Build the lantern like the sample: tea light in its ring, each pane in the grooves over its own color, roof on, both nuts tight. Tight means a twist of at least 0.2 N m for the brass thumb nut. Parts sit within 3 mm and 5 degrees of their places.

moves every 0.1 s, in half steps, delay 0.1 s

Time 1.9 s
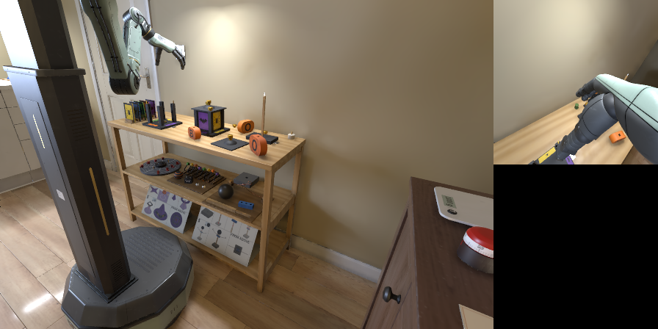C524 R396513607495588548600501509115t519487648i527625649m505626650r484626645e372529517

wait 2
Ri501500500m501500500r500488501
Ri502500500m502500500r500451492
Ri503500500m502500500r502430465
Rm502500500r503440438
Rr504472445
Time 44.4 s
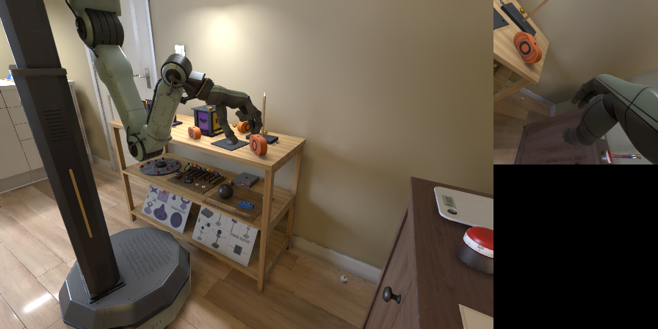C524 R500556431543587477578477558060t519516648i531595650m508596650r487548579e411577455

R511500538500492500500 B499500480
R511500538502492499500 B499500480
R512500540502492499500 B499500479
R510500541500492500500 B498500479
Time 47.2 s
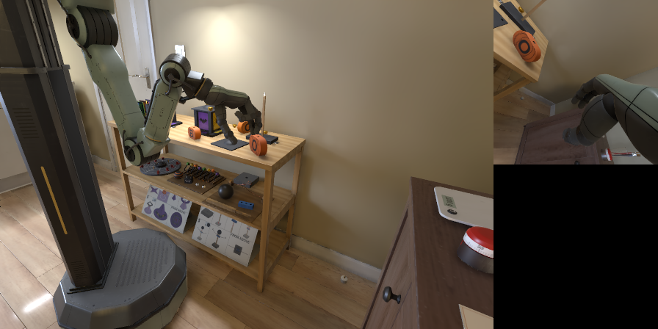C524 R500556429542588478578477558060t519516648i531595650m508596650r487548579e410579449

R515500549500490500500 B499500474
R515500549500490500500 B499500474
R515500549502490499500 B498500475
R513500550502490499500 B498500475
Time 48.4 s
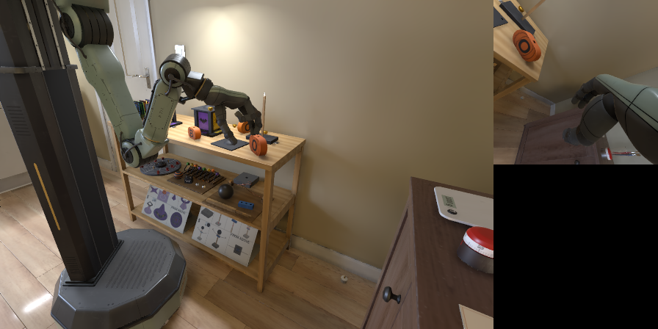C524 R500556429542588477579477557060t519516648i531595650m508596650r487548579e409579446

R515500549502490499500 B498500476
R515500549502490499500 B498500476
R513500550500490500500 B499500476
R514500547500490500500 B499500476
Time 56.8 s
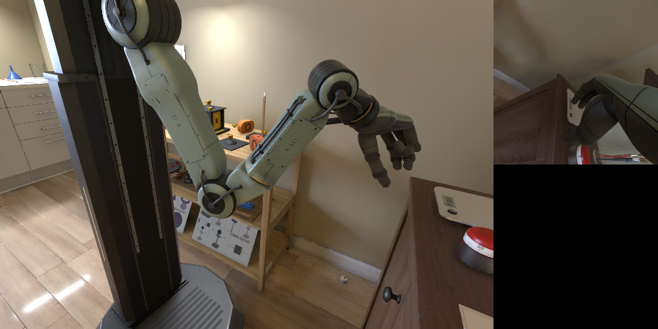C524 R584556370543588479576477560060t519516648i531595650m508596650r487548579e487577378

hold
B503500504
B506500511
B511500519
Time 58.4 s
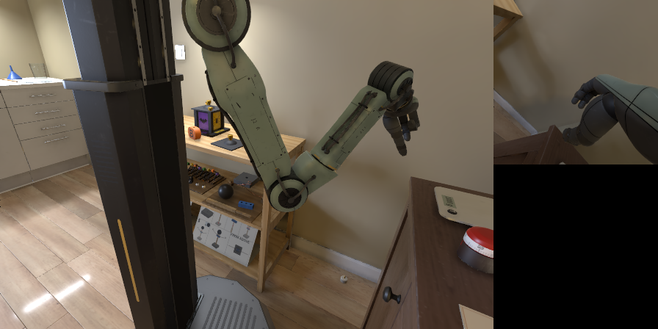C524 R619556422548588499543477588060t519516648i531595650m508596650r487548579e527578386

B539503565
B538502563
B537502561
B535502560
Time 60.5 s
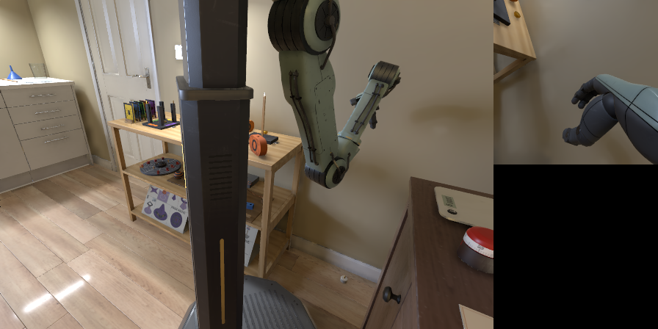C524 R626556490543588522496477597060t519516648i531595650m508596650r487548579e563578416

R500510500e500510500
R500520500e500522500
R500528500e501530502
R500536500e500536500
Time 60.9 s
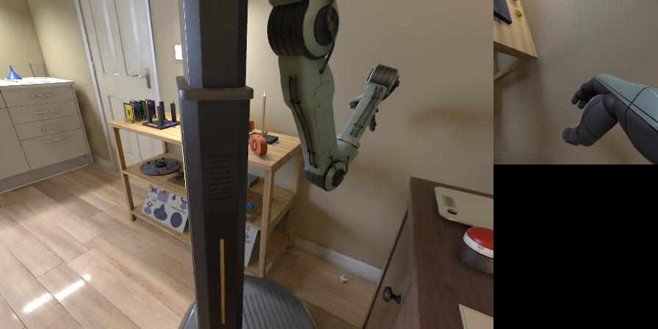C524 R626559490543588522496477597060t519516648i531595650m508596650r487548579e563580416

R500544500e496542498
R500552500e492544495
R500546500e496542498
R500542500e499542498
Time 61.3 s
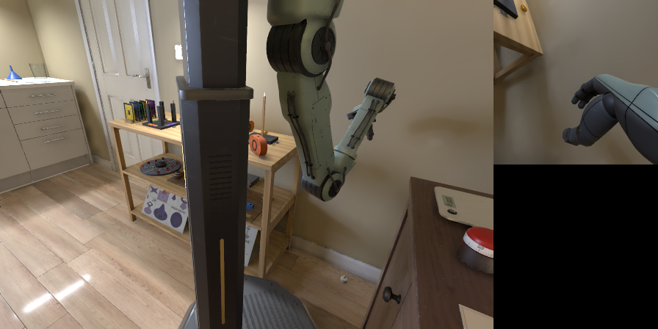C524 R626570490543588522496477597060t519516648i531595650m508596650r487548579e562589416

R500540500e500540500
R500538500e500540500
R500538500e500540500
R500538500e501540502
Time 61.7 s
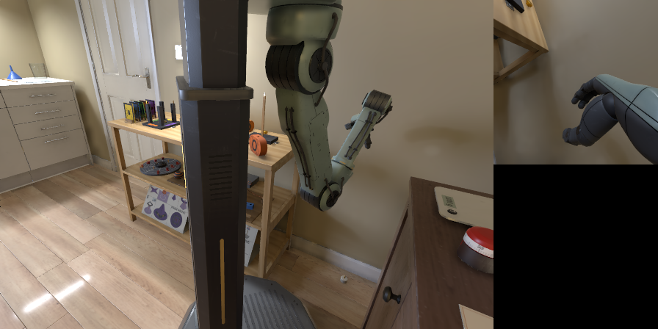C524 R626578490543588522496477597060t519516648i531595650m508596650r487548579e562598416

R500540500e500540500
R500540500e500540500
R499542498e499542498
R499540498e500542500
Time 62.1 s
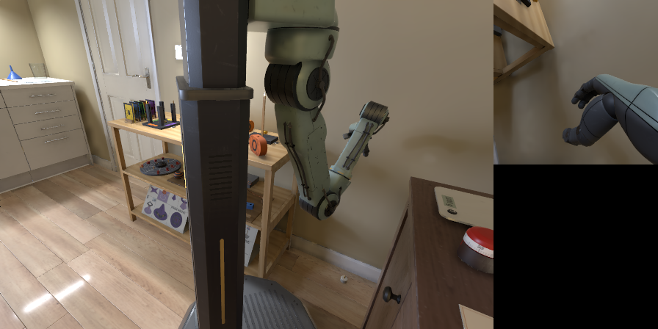C524 R626587490543588522496477597060t519516648i531595650m508596650r487548579e562606416

R500540500e500540500
R500538500e501538502
R500538500e503538501
R500538500e501540502
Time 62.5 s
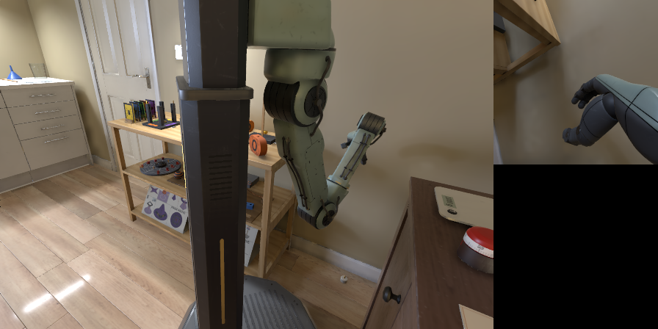C524 R626596490543588522496477597060t519516648i531595650m508596650r487548579e562615415

R500540500e500540500
R500540500e500540500
R500540500e500540500
R500538500e501540502
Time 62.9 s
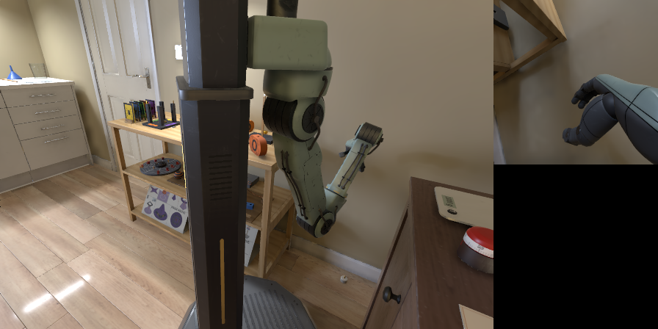C524 R626605490543588522496477597060t519516648i531595650m508596650r487548579e562624416

R500540500e500540500
R500540500e500540500
R500540500e500540500
R500536500e503538501
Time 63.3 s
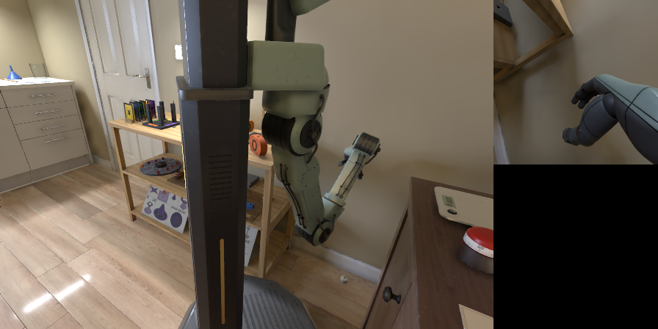C524 R626614490543588522496477597060t519516648i531595650m508596650r487548579e562633416

R500530500e506536503
R500522500e508530505
R500512500e505516504
hold
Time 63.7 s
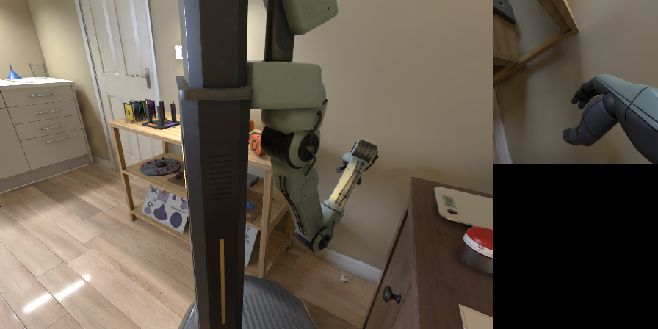C524 R626620490543588522496477597060t519516648i531595650m508596650r487548579e563641416

hold
hold
hold
R500502500
R500508500e500508500
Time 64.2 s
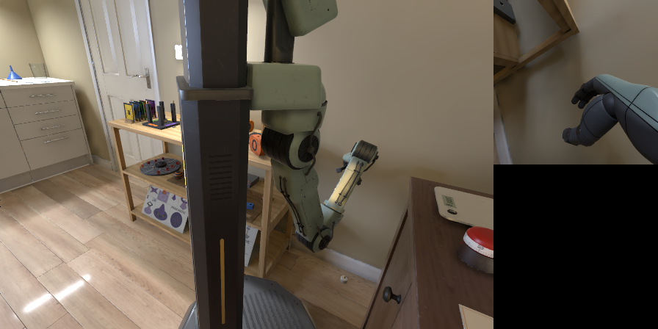C524 R626620490543588522496477597060t519516648i531595650m508596650r487548579e563641416

R500516500e500516500
R500526500e500526500
R500534500e500534500
R500542500e499540498
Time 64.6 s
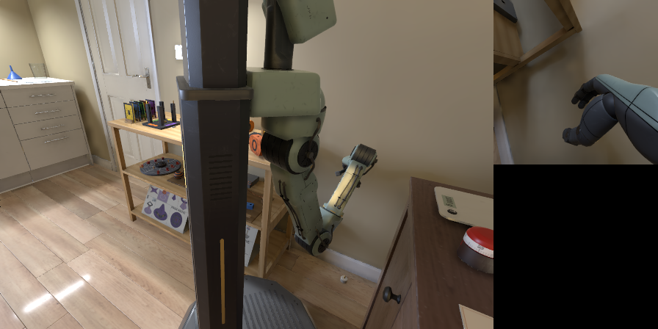C524 R626624490543588522496477597060t519516648i531595650m508596650r487548579e563645416

R500548500e495544496
R500550500e495544496
R500548500e496544498
R500542500e499542498
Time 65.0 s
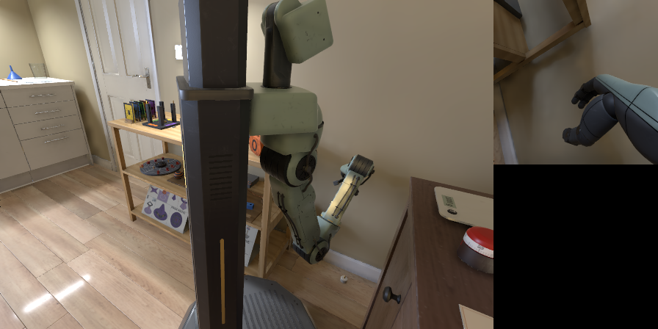C524 R626635490543588522496477597060t519516648i531595650m508596650r487548579e562654416

R500540500e500540500
R500538500e501540502
R500540500e500540500
R500538500e500540500
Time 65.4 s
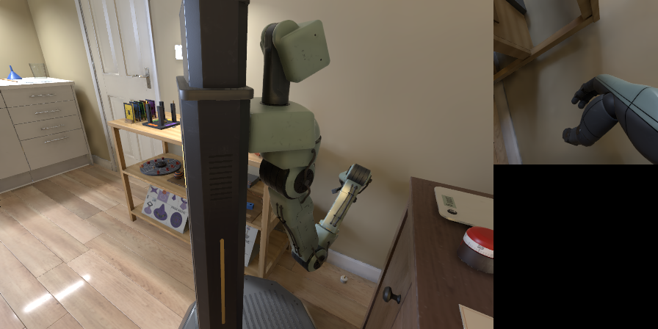C524 R626644490543588522496477597060t519516648i531595650m508596650r487548579e562663416

R499540498e499540498
R499540498e500540500
R500542500e500540500
R500540500e501540502
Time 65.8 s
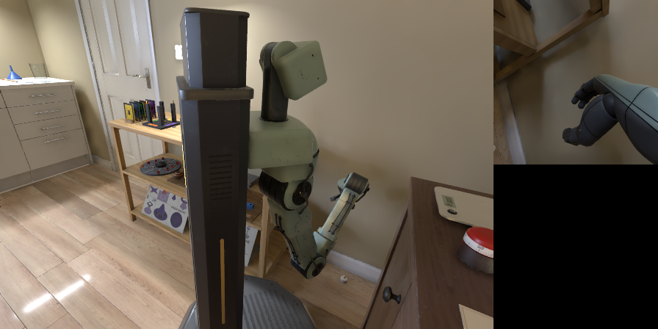C524 R626653490543588522496477597060t519516648i531595650m508596650r487548579e562672416

R500542500e500542500
R500542500e500542500
R500540500e503540501
R500538500e503540501
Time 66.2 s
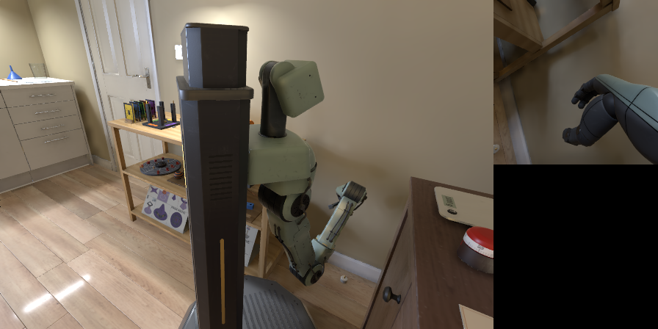C524 R626662490543588522496477597060t519516648i531595650m508596650r487548579e562681416

R500540500e500540500
R500542500e500540500
R500540500e500540500
R500538500e500540500
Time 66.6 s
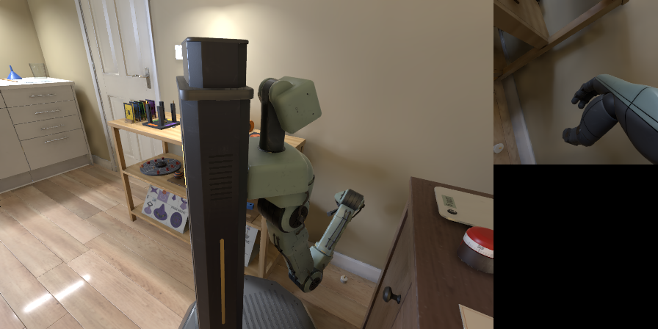C524 R626671490543588522496477597060t519516648i531595650m508596650r487548579e562690416

R500538500e500540500
R500540500e500540500
R500538500e503540501
R500532500e508538505
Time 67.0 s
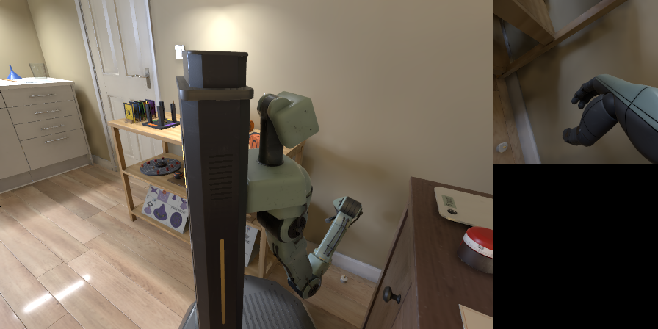C524 R626680490543588522496477597060t519516648i531595650m508596650r487548579e562699416

R500522500e508530505
R500512500e504516502
hold
hold
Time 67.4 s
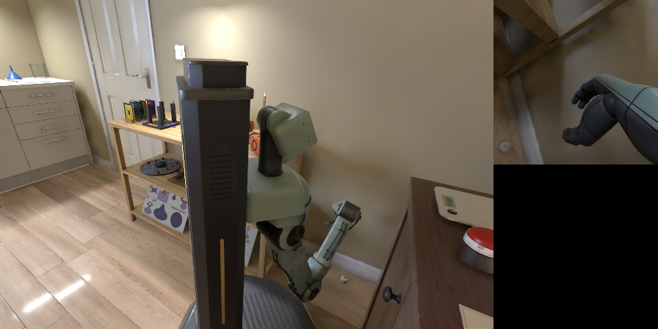C524 R626684490543588522496477597060t519516648i531595650m508596650r487548579e563705416

hold
hold
R510524501500510504500t500502500i500499500m500499500
R518546503501520509500t500504500i500498500m500498500
R521564504501526513500t500508499i500496499m500496499r500501498
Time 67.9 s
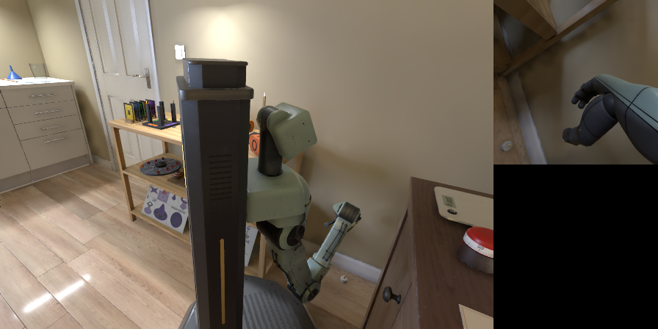C524 R627687490542589520502477597059t519517648i531595650m508595650r487548579e562706416

R525572504502528515500t500501500i500499500m500499500r500500501
R528578504502530515500t500498500r500500501
R528580504502532515500
R527584503500532516500
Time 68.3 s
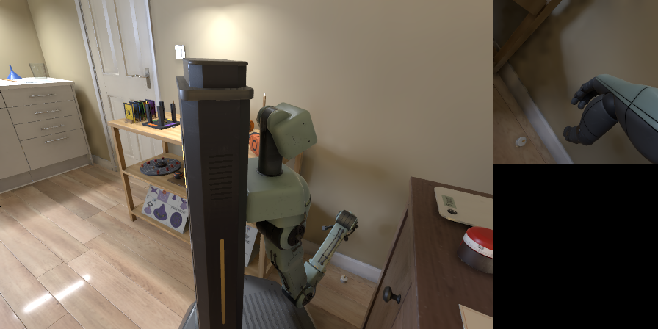C524 R633703491534593512526478594055t519520648i531594650m508594650r487548580e556708413

R530586503499532514500
R530588503501532513500
R528590504502532515500
R529594502502532515500
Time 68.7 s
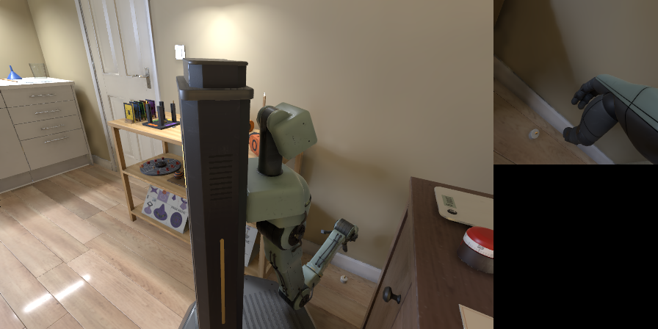C524 R638722491525597505550483585056t519519648i531594650m508594650r487548580e553709412

R529596502501532513500
R529600502501532513500
R530600503502532515500
R529602502501530513500
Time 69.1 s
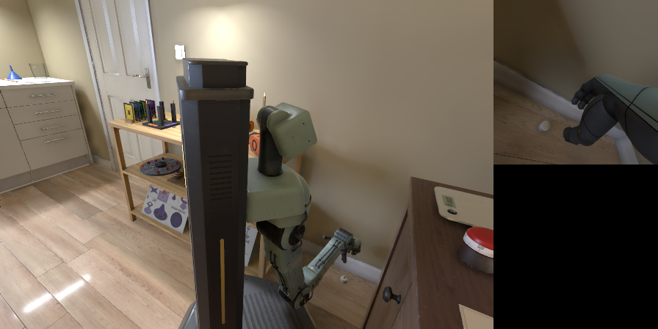C524 R644744491514599501571490570056t519519648i531594650m508594650r487548580e553709413

R527602503502528511500
R524598502502526511500
R522592501502524511500
R519572500502518508500
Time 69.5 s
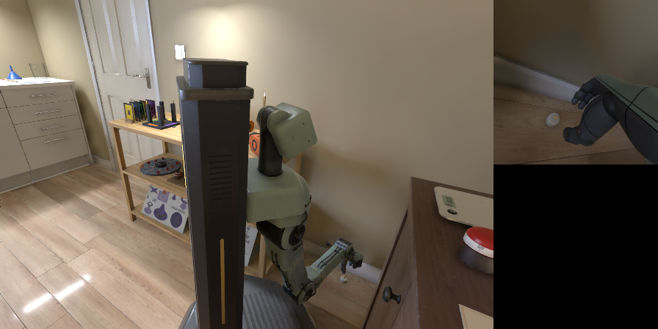C524 R650766492504600500584497554056t519519648i531594650m508594650r487548580e558707416

R513552499500512504500
R506526499501508502500
hold
hold
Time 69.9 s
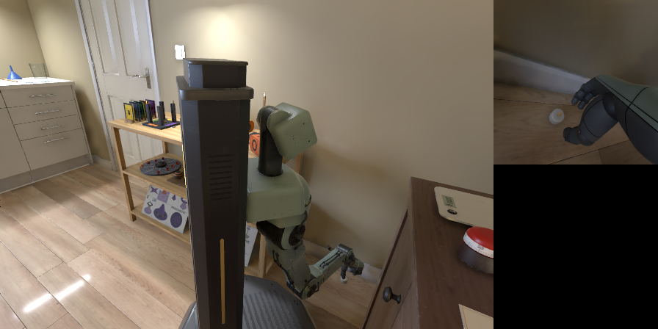C524 R652775491500600500589500546056t519519648i531594650m508594650r487548580e562705419

hold
R498514515
R498530529
R499538526
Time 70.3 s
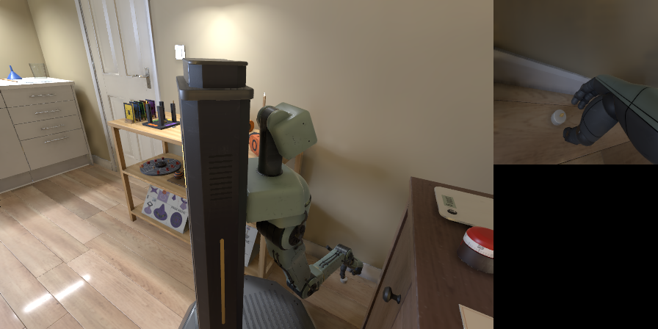C524 R651778494500600500589500546056t519519648i531594650m508594650r487548580e562705420

R499540517
R499540510
R499538503
R500534500
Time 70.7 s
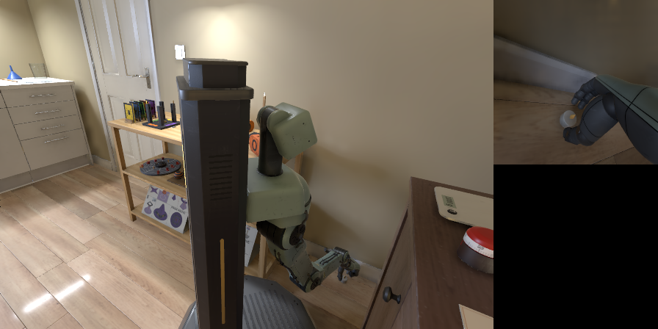C524 R651786497500600500589500546056t519519648i531594650m508594650r487548580e565702425

R500528500
R500516500500500500500
hold
hold
